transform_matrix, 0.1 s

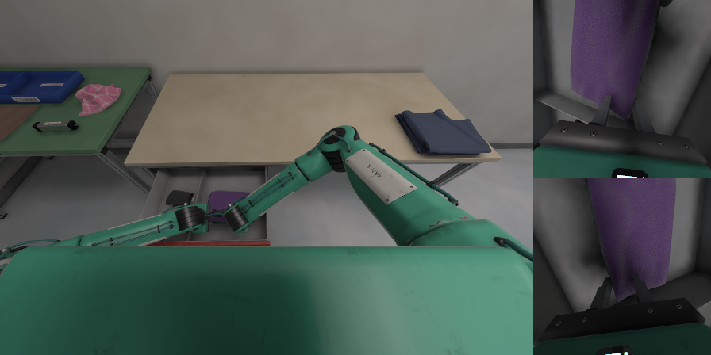R 396 95 681, 36 0 -93, 93 1 36, 39. L 395 250 680, 36 -1 -93, -93 -1 -36, 39. Base. Head 0 57. Camera 124 2 1428, 54 0 -84, 0 -100 0
right matrix: -0.015 0.934 0.358 0.396 1.000 0.015 0.004 0.095 -0.002 0.358 -0.934 0.681; gripper: 0.039
left matrix: 0.010 -0.933 0.361 0.395 -1.000 -0.014 -0.010 0.250 0.014 -0.361 -0.933 0.680; gripper: 0.039
base: 0.000 0.000 0.000
head: 0.001 1.000

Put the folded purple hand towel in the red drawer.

right matrix: -0.015 0.934 0.357 0.392 1.000 0.014 0.004 0.095 -0.002 0.357 -0.934 0.700; gripper: 0.043
left matrix: 0.011 -0.933 0.359 0.391 -1.000 -0.015 -0.009 0.251 0.013 -0.359 -0.933 0.698; gripper: 0.043
head: 0.003 0.999
